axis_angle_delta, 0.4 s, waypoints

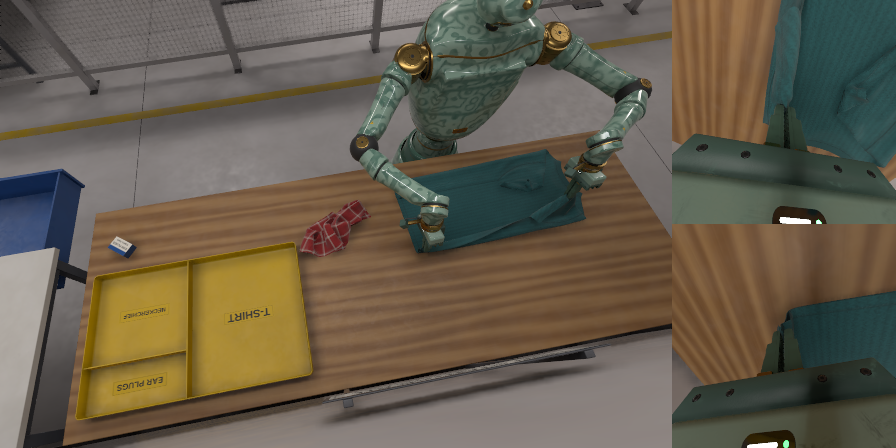R 599 -267 63, 25 2 -97, -97 -4 -25, 4. L 526 246 134, 24 0 -97, -97 -5 -24, 4. Base. Camera 954 -619 1137, -42 5 -91, 18 98 -3

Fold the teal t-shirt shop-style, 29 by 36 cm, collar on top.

right position: 1.2 0.1 0.0; rotation: 0.27 -0.96 0.07 0.5; gripper: 0.2
left position: 0.0 0.0 0.0; gripper: 0.3
base: -1.2 -0.1 0.0
